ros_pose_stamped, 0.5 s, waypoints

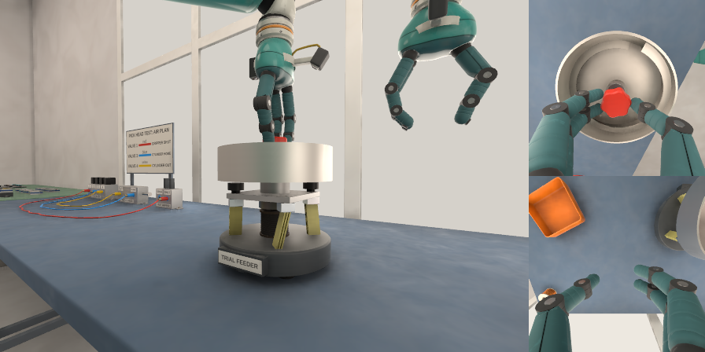R 552 -198 222, 0 0 -100, 41 91 0, 48, tips 0 -33 145, 12 32 146, -12 32 146. L 566 31 194, 0 0 -100, -96 27 0, 36, tips 0 27 145, 12 -26 147, -12 -26 146. Base. Camera 187 9 142, 99 10 -2, 10 -99 0
right_pose: {position: {x: 0.5519, y: -0.1976, z: 0.2218}, orientation: {x: -0.212, y: -0.977, z: -0.002, w: 0.000}}
right_gripper: {position: 0.0477}
right_thumb: {thumb_x: 0.0000, thumb_y: -0.0332, thumb_z: 0.1453}
right_index: {index_x: 0.0115, index_y: 0.0317, index_z: 0.1463}
right_middle: {middle_x: -0.0115, middle_y: 0.0317, middle_z: 0.1463}
left_pose: {position: {x: 0.5661, y: 0.0314, z: 0.1941}, orientation: {x: 0.603, y: -0.798, z: 0.001, w: 0.001}}
left_gripper: {position: 0.0362}
left_thumb: {thumb_x: 0.0000, thumb_y: 0.0271, thumb_z: 0.1452}
left_index: {index_x: 0.0115, index_y: -0.0265, index_z: 0.1467}
left_middle: {middle_x: -0.0115, middle_y: -0.0260, middle_z: 0.1464}
base: {forward: 0.0000, left: 0.0000, turn_left: 0.000}

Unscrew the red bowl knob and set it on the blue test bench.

right_pose: {position: {x: 0.5520, y: -0.1975, z: 0.2216}, orientation: {x: -0.211, y: -0.977, z: -0.002, w: 0.000}}
right_gripper: {position: 0.0479}
right_thumb: {thumb_x: 0.0000, thumb_y: -0.0326, thumb_z: 0.1454}
right_index: {index_x: 0.0115, index_y: 0.0320, index_z: 0.1464}
right_middle: {middle_x: -0.0115, middle_y: 0.0320, middle_z: 0.1464}
left_pose: {position: {x: 0.5662, y: 0.0316, z: 0.1937}, orientation: {x: 0.573, y: -0.820, z: 0.001, w: 0.000}}
left_gripper: {position: 0.0181}
left_thumb: {thumb_x: 0.0000, thumb_y: 0.0154, thumb_z: 0.1422}
left_index: {index_x: 0.0115, index_y: -0.0165, index_z: 0.1446}
left_middle: {middle_x: -0.0115, middle_y: -0.0169, middle_z: 0.1444}
